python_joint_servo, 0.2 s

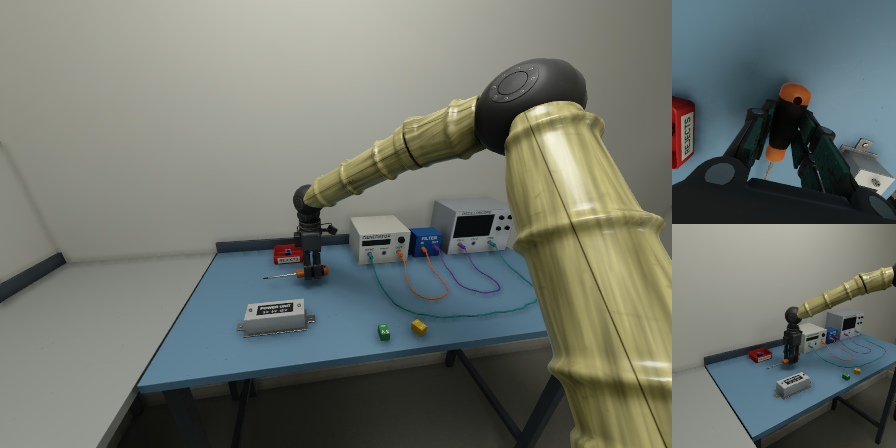R joints 137 14 35 93 141 60 132, 784 -61 56, 2 0 -100, -100 2 -2, 32. Torso joints 457. Base. Camera 141 -17 482, 91 -17 -39, -18 -98 0
arm.servo_j([2.393, 0.242, 0.613, 1.622, 2.465, 1.046, 2.309])
arm.gripper.move(0.032)
torso.move(0.457)
base.move(0.000, 0.000, 0.000)

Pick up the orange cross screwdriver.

arm.servo_j([2.429, 0.249, 0.644, 1.637, 2.416, 1.041, 2.226])
arm.gripper.move(0.026)
